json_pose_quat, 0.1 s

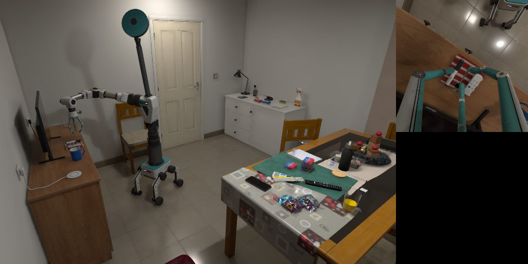R 621 -408 925, 1 0 -100, 40 92 0, 44, tips 0 -29 199, 25 14 199, -24 14 199. Base. Camera 1751 1639 1718, -79 -48 -37, -51 86 -1
{"arm": {"position": [0.621, -0.408, 0.925], "rotation": [0.006, 0.203, 0.979, 0.000], "gripper": 0.044, "thumb": [0.000, -0.029, 0.199], "index": [0.025, 0.014, 0.199], "middle": [-0.024, 0.014, 0.199]}, "base": [0.000, 0.000, 0.000]}

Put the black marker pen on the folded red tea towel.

{"arm": {"position": [0.585, -0.391, 0.955], "rotation": [0.000, 0.203, 0.979, 0.000], "gripper": 0.045, "thumb": [0.000, -0.029, 0.200], "index": [0.025, 0.015, 0.199]}}
